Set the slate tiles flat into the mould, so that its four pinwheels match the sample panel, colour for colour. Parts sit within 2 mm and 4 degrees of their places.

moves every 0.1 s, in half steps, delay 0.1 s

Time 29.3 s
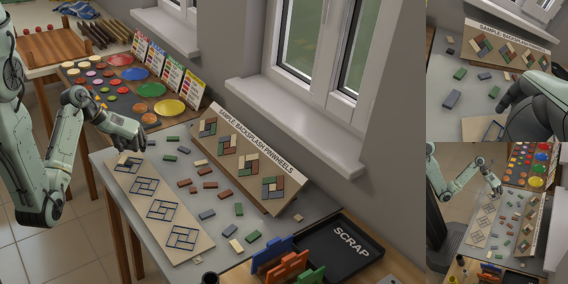C537 R435718538505599513600495497034t520520649i519593650m508553590r487548579e389700450

R539512588491484505500
R534518579493486504500
R526522560497490503500
R517522538498494501500
R507514518500496500500
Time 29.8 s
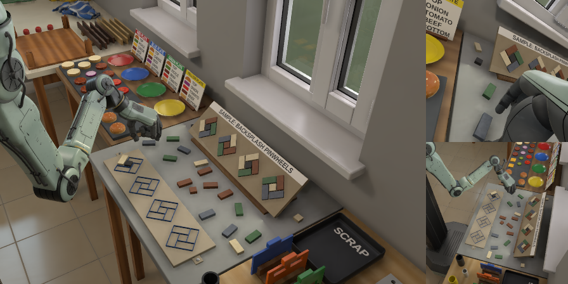C537 R443723556500600507600499508034t520519649i519593650m508553590r487548579e394696467

hold
hold
hold
R501512502500502500500
R503522503500504500500t500502500i500497500
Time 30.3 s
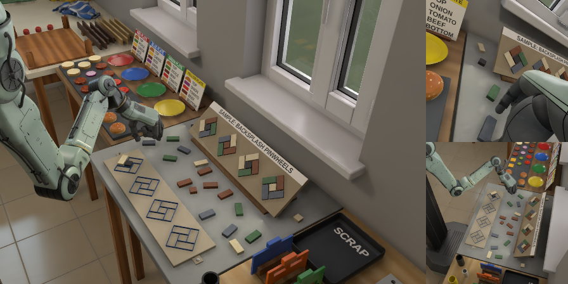C537 R443725557500600507600499508034t520519649i519593650m508553590r487548579e394696467

R501520502t500501500i500499500
R500514500500502500500t500505499i500495499m500500499r500501499
Rt500501500i500497500m499500500r500500501
Ri500499500r500500501
Rt500504500i500496500m500500499r500500499
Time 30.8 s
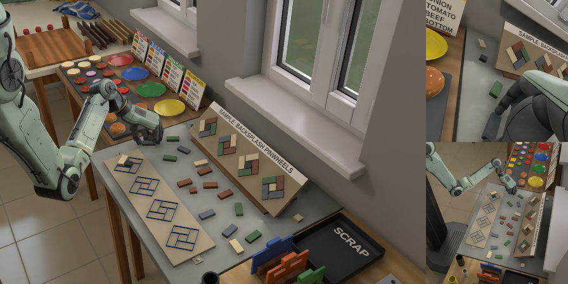C537 R443728557500600507600499506030t519522649i520589650m507552589r487548580e394697467

Rt500505499i500494499m501500496r500500496
Rt500506499
Rt500506499i500496499m500500496r500500496
Rt500505500m500500496r500500497
Rm500500496r500501497
hold
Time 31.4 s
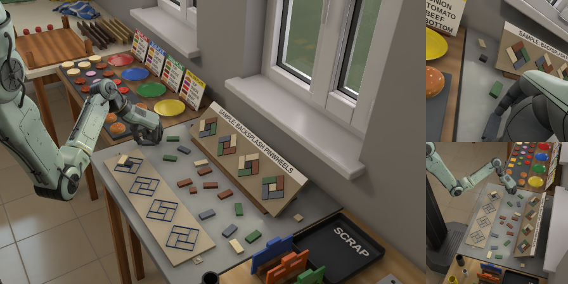C537 R443728557500600507600499506027t519524649i519586650m508553583r487548574e394697467

R500500500i501496500r500501498
R500484500
R499468496
R492464478502504499500
R479466455505510496500
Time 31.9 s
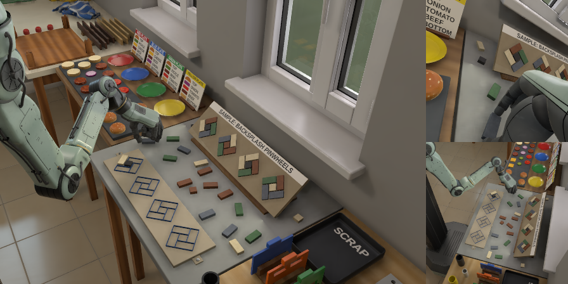C537 R443723556501600507600499506026t519524649i520586650m508553581r487550571e394697467

R468472430507514496500
R461480412509516495500
R459490404508518493500
R459498404506520495500
R461504412506518495500
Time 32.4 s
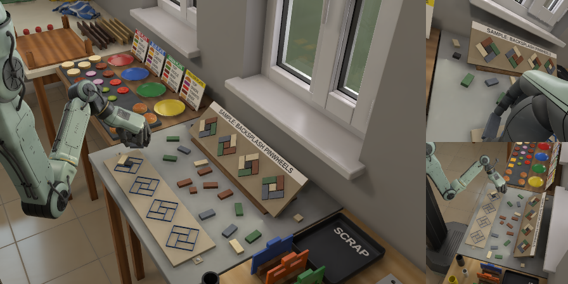C537 R434717535507599514599494491026t519524649i520586650m508553581r487550571e388701446

R466506424505516493500
R474514440502512496500
R483520459502508499500
R491516481t501505499i500495499
hold
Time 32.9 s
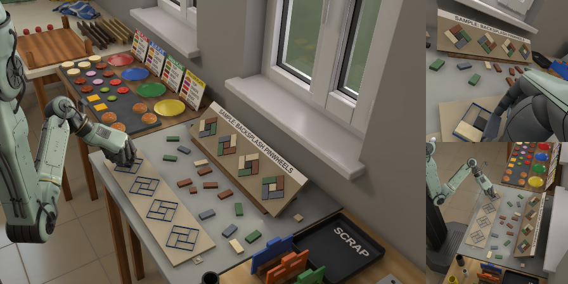C537 R427720518513598518597490479026t519524649i520586650m508553581r487550571e388700431

hold
hold
R498506501489502502500
R498512504480504504500
R500514506485504505500
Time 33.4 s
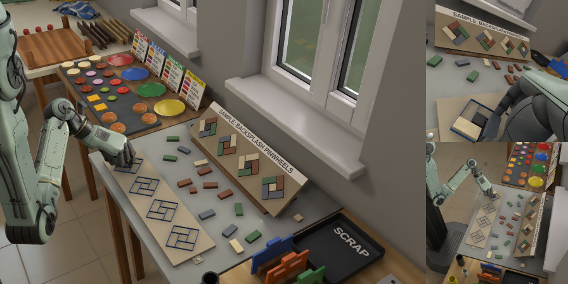C537 R426722518512599512597490479026t520524649i519586650m508553581r487550571e388701435

R500510503
R497506497
R496502495498498501500t500504500i501496500
R500504500494498508500t500501500i500499500
R504506505491500511500t500499500i500500499
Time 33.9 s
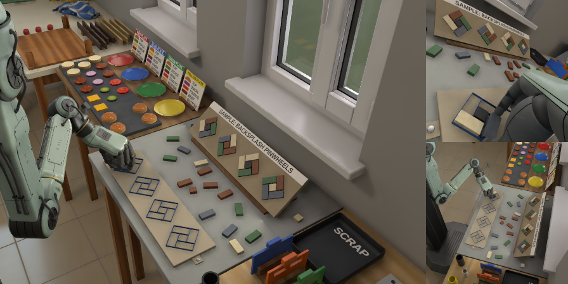C537 R426724518510599506597492479026t520524649i520587650m508553581r487550571e388701438

Ri500500499
R500502500t500499500i500501500
Rt500499500
Rt500496500i500503500
Rt500494500i500503500
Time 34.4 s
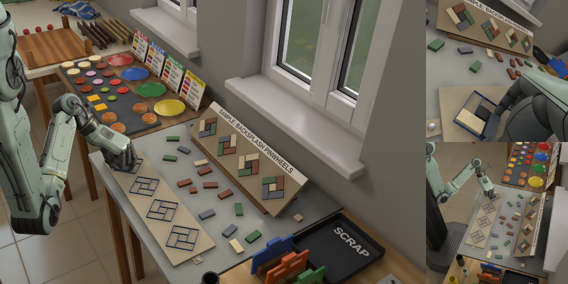C537 R426725518506600503598495479029t520523649i519588650m508553581r487550571e388701439

hold
Rt500495500
hold
Rt499498500
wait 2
R500484497507500499500
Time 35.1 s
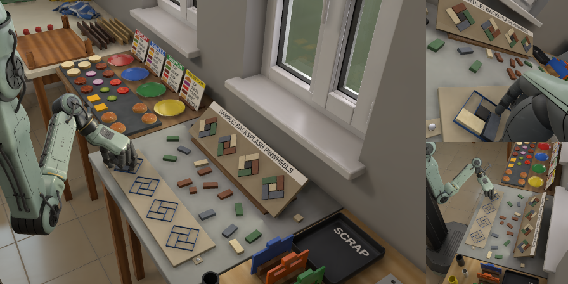C537 R426725519506600503598495479036t520517648i519591650m508553581r487550571e388701439

R502468499513498497500t499500500
R514466517512496495500t500503500i500502500m500500504r500499503
R533472538505494496500m500500506r500499506
R555482566496490501500m500500506r500499506
R569492586488488505500m500500504r500500504
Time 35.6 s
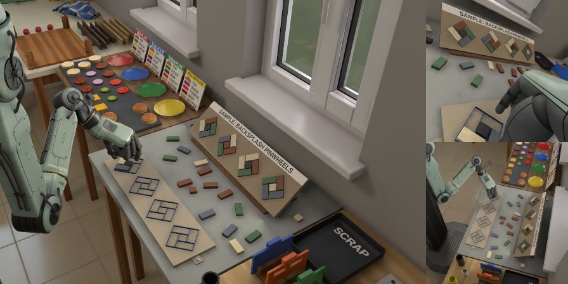C537 R433717527507599509599495484034t519519649i519593650m508552587r487548577e389701446

R575496589493486504500r500500502
R575496586500486500500m500500502r500500502
R573496585504486499500
R572498583504486499500
R568508579504486499500
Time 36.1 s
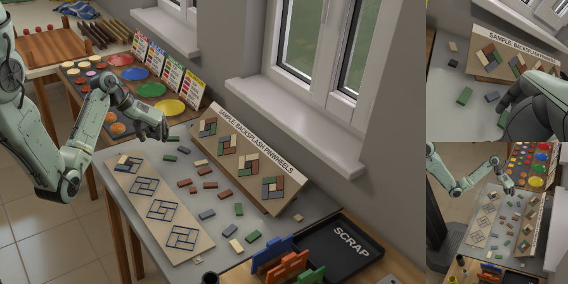C537 R453717551504600507600497497034t519519649i519593650m508552590r487548580e397696469

R560518572504488499500
R544522554504492499500
R530520535504494499500
R514514517
hold
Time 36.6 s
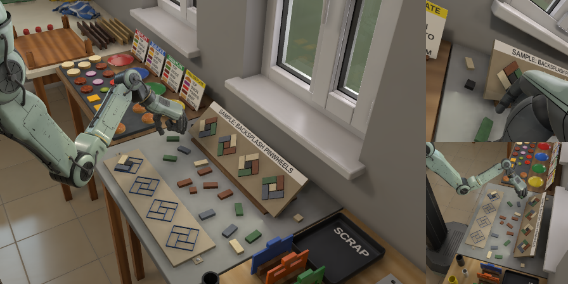C537 R465721564503600509600497504034t520519649i519593650m508552590r487548580e403692477

hold
hold
R500518500498500501500
R500534503497500503500t500501500i500499500
R501530504t500505500i500496500
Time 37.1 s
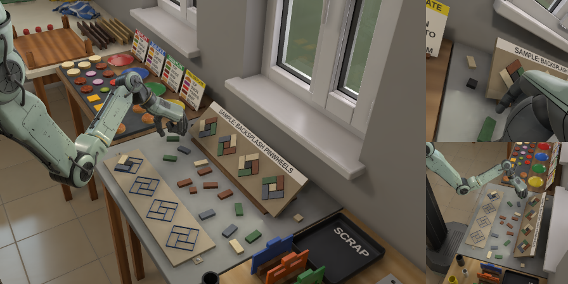C537 R465725564502600508600498504034t520519649i519593650m508552590r487548580e403692477

R500516503t500504500m500500499r500500499
R500506500t500501500i500499500m499500500r499500500
Rt500501500i500499500r499500500
Rt500503500i500497500m500500499r500500499
Rt500501500i500499500m500500501r501500500
Rt500503500i500497500m500500501
